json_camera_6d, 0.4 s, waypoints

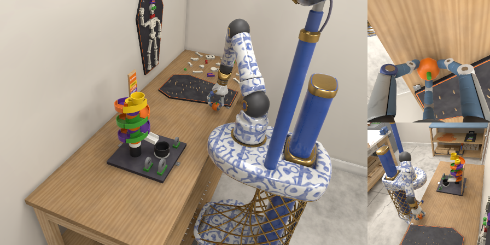R 191 -101 1759, -16 80 58, -36 -60 72, 40, tips 0 -29 146, 24 13 146, -24 14 146. Base. Camera 999, 5 -80 -59
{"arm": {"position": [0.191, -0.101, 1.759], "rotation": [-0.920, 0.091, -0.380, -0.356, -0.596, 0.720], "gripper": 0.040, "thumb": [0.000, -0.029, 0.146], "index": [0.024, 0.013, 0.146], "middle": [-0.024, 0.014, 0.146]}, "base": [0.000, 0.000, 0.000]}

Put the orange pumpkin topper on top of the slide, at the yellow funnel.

{"arm": {"position": [0.144, -0.121, 1.682], "rotation": [-0.864, 0.173, -0.473, -0.480, -0.565, 0.671], "gripper": 0.025, "thumb": [0.000, -0.013, 0.140], "index": [0.005, 0.002, 0.137], "middle": [-0.004, 0.003, 0.137]}, "base": [0.000, 0.000, 0.000]}
